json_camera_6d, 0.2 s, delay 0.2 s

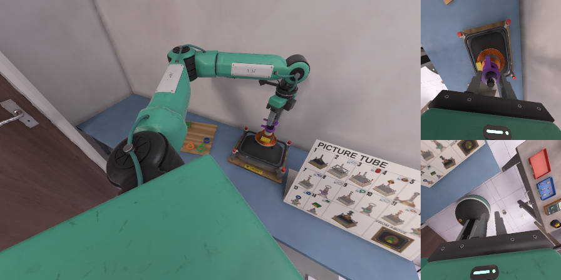R 493 297 137, 1 68 73, 65 55 -52, 18. L 269 -85 601, 0 67 74, 78 -47 42, 42. Base. Head 59 47. Camera 644, 0 -68 -73
{"right": {"position": [0.493, 0.297, 0.137], "rotation": [0.756, -0.485, 0.440, 0.654, 0.549, -0.520], "gripper": 0.018}, "left": {"position": [0.269, -0.085, 0.601], "rotation": [-0.627, -0.576, 0.524, 0.779, -0.465, 0.421], "gripper": 0.042}, "base": [0.000, 0.000, 0.000], "head": [1.030, 0.819]}

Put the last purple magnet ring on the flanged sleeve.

{"right": {"position": [0.493, 0.297, 0.137], "rotation": [0.756, -0.484, 0.440, 0.654, 0.549, -0.521], "gripper": 0.018}, "left": {"position": [0.269, -0.075, 0.612], "rotation": [-0.627, -0.576, 0.524, 0.779, -0.465, 0.421], "gripper": 0.032}, "base": [0.000, 0.000, 0.000], "head": [1.027, 0.819]}
